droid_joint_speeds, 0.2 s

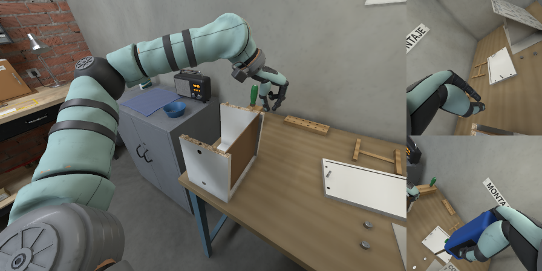R joints 151 47 -78 54 151 -129 81, 457 -83 562, 1 0 -100, 99 17 0, 37, tips 11 13 105, 17 63 105, 4 63 106. L joints 110 75 -80 98 130 -66 15, 541 169 262, 7 -4 -100, -64 76 -7, 0, tips 12 -31 105, 14 -48 105, 6 -37 62. Torso joints 221. Base. Head 38 31. Camera 140 61 478, 59 53 -61, 61 -78 -9

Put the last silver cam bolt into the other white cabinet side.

[0.01, -0.08, -0.01, -0.07, -0.01, -0.01, 0.00, 0.72, 0.000, 0.000, 0.000, 0.000, 0.000, 0.000, 0.000, 0.000, 0.000, -0.04, 0.04, 0.01, -0.01, 0.03, 0.01, -0.06, 1.00, 0.000, 0.000, 0.000, 0.000, 0.000, 0.000, 0.000, 0.000, 0.000, 0.000, 0.023, 0.012, 0.08, 0.00, 0.00]
